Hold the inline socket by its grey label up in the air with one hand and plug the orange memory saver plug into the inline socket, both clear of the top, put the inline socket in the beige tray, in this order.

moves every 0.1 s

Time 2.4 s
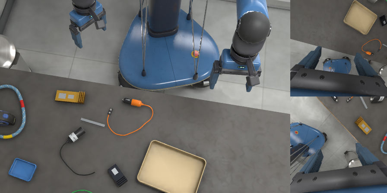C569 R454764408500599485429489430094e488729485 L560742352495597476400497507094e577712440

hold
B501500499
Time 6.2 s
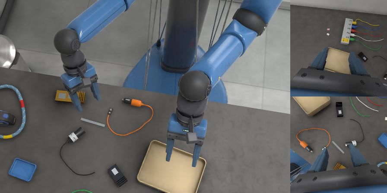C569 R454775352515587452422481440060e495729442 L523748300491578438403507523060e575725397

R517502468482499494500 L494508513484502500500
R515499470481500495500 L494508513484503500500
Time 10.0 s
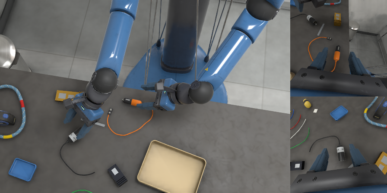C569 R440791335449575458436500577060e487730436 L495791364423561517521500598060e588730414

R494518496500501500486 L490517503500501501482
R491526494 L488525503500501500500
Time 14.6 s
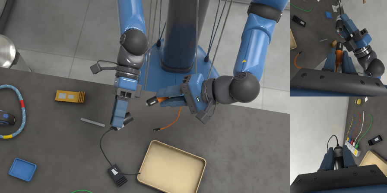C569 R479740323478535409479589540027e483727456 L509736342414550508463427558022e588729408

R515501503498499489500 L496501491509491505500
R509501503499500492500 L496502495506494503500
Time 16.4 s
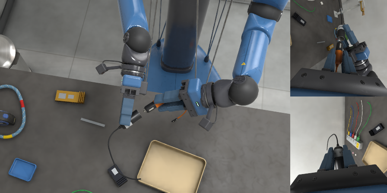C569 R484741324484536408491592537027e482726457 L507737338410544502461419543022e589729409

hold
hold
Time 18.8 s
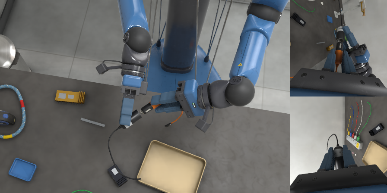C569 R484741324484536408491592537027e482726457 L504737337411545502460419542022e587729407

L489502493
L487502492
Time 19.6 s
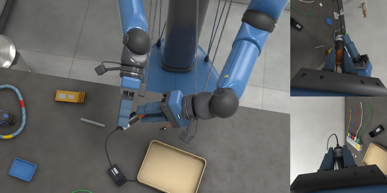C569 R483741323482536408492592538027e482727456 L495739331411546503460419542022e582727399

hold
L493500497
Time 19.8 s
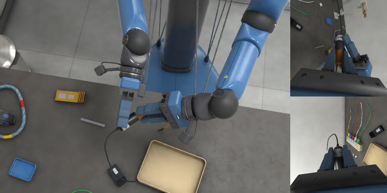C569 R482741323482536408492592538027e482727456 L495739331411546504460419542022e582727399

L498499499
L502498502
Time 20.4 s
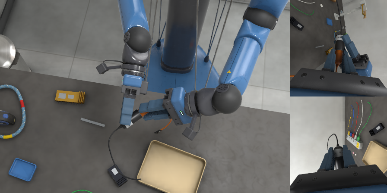C569 R485740324484535408491593537027e482726457 L497738332411546501459419542022e584728402

hold
hold
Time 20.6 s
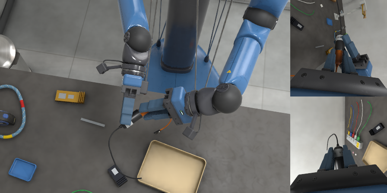C569 R485740324484535408491593537027e482726457 L497738332411546501459419542022e584728402

hold
hold
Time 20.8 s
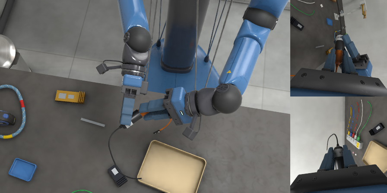C569 R485740324484535408491593537027e482726457 L497738332411546501459419542022e584728402

hold
hold
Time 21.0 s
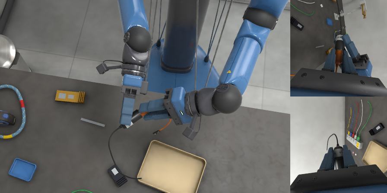C569 R485740324484535408491593537027e482726457 L497738332411546501459419542022e584728402

hold
hold
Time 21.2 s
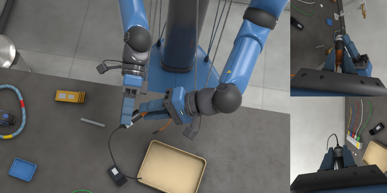C569 R485740324484535408491593537027e482726457 L497738332411546501459419542022e584728402

hold
hold
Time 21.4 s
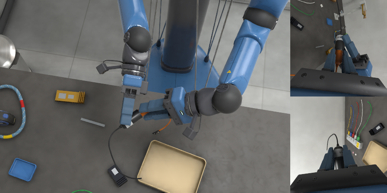C569 R485740324484535408491593537027e482726457 L497738332411546501459419542022e584728402

L501500500
L500500499500501501513
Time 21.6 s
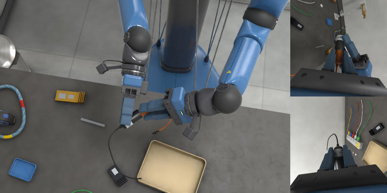C569 R485740324484535408491593537027e482726457 L497738332411546501459419542022e584728402

hold
R500500500
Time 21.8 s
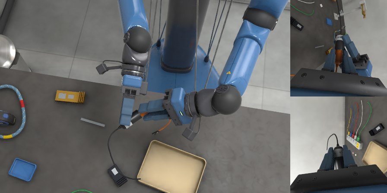C569 R484741324484536408491592537027e482726457 L497738332411545502459419542029e584728402

hold
L501499500
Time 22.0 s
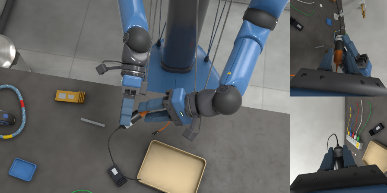C569 R484741324484536408492592537027e482726457 L497738332411545502460419542035e584728401

L507495498
L515490496
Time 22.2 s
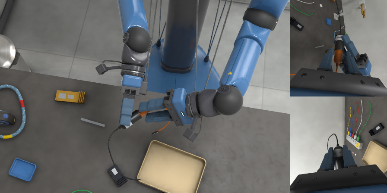C569 R484741324484536408492592537027e482726457 L498737332411545502460419542035e584728401

L525486498
L534484504
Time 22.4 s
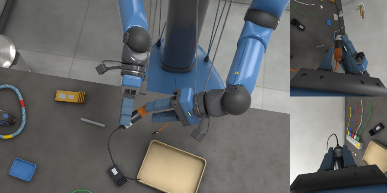C569 R484741324484536408492592537027e482726457 L503734331411545502460419542035e585728402

R504499498498499503500 L537487512
R508498495496497507500 L535490517
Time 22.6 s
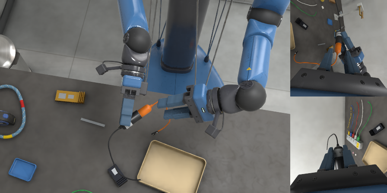C569 R485741324484535408491593537027e482726457 L510732332411545502460419542035e588729405

R512498492495494511500 L527494517
R515498489493493514500 L518497514
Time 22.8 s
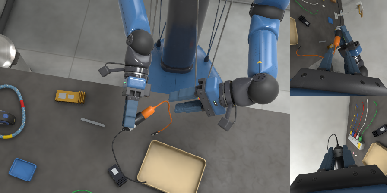C569 R487740322485531406484593533027e481727456 L517730336411545501460419542035e590729409

R517499487492492515500 L509499508
R518500487493491515500
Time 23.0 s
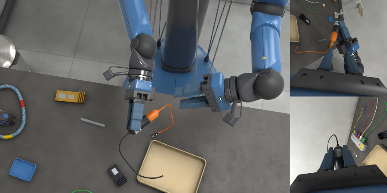C569 R491740319488522403468591525027e481727454 L521729339411545502460419542035e591730411

R518501487494491515500
R519503487494491515500
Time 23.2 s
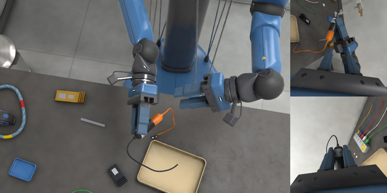C569 R495740316492516402456588518027e481728451 L521730339411545502460419542035e591730411

R520505487494491516500
R520506487495490516500
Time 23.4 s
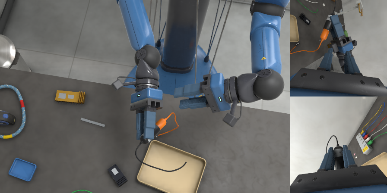C569 R500741313497511401444582511027e481728448 L521730339411545502460419542035e591730411

R520509488496490515500
R519512488497490515500
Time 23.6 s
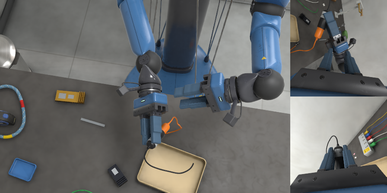C569 R504743310504508400434575504027e482729445 L521730339411545502460419542035e591730411

R519514489498490515500
R518516490499490515500
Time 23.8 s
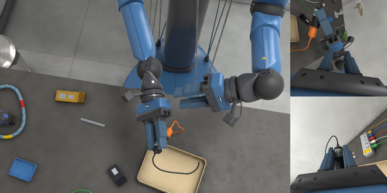C569 R508746307511507401426567497027e483729442 L521730339411545502460419542035e591730411

R517518490499489515500
R516521491500489515500 L501500500500500500525
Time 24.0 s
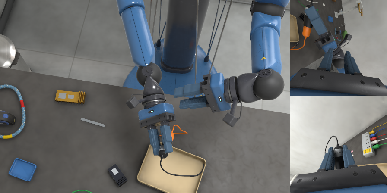C569 R512750305518509402419557490027e484730439 L521730339411545502460419542035e591730411

R514521492501491514500
R511521494502492512500
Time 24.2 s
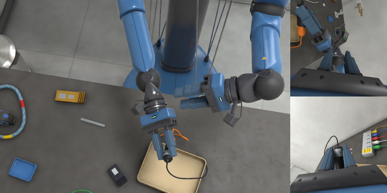C569 R515755303524511403414548484027e485730436 L521730339411545502460419542035e591730411

R510522495503491512500
R511525495505490513500
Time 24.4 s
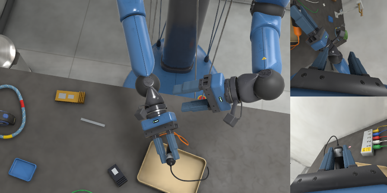C569 R518759302529515406411540479027e485730433 L521730339411545502460419542060e591730411

R511529495506490514500
R509530495505490515500
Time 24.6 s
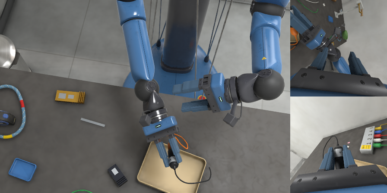C569 R520766300534523409409532474027e486730429 L521730339411545502460419542060e591730411

R508531497506489515500
R507531498507490514500
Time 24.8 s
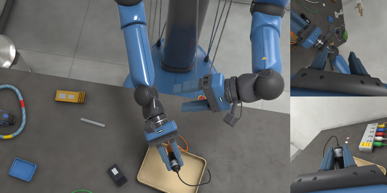C569 R522771300538528412408525469027e487730426 L521730339411545502460419542060e591730411

R505531498508490514500
R504531499508490514500
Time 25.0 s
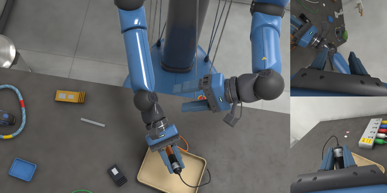C569 R524780299541540418409515461027e487730422 L521730339411545502460419542060e591730411

R504530500508490514500
R503529500509491514500
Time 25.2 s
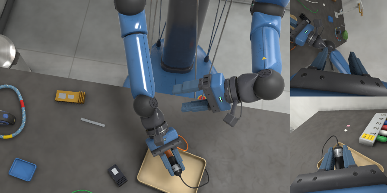C569 R525787299543549424411507455027e488729417 L521730339411545502460419542060e591730411

R502528501509491514500
R501527502509491514500
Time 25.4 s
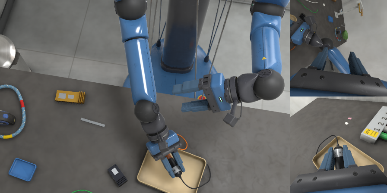C569 R525793299542559431414501449027e489728413 L521730339411545502460419542060e591730411

R500526502510492512500
R500526502510496507500
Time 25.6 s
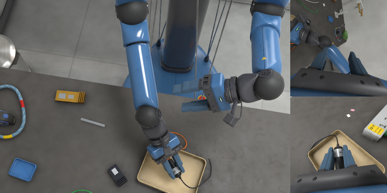C569 R525798299540565436417498445027e490727408 L521730339411545502460419542060e591730411

R500523502508499503500
R500516501505500501500
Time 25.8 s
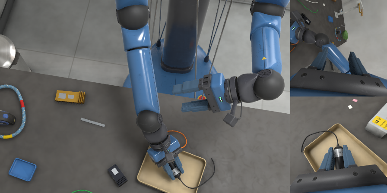C569 R525805300539572443418499443027e490726404 L521730339411545502460419542060e591730411

R500508501503500500500
hold
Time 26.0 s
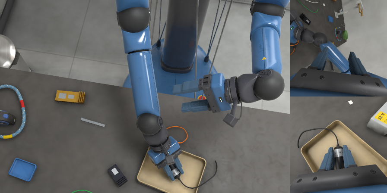C569 R525807300539574445418500443027e491725402 L521730338411545502460419542060e591730411

hold
hold
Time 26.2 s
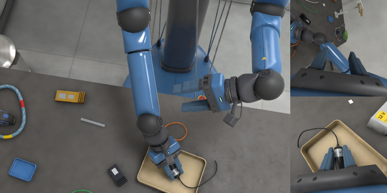C569 R525807300539574445418501443027e491725402 L521730339411545502460419542060e591730411

R500500500
hold
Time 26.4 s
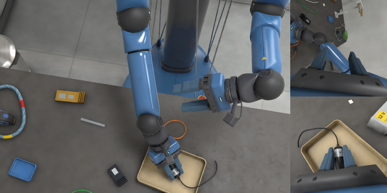C569 R525807300539574445418501443027e491725402 L521730339411545502460419542060e591730411

hold
hold
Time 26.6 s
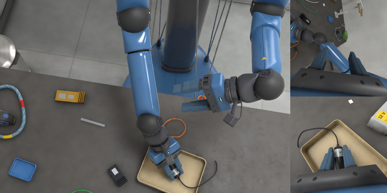C569 R525807300539574445418501443027e491725402 L521730339411545502460419542060e591730411

hold
hold
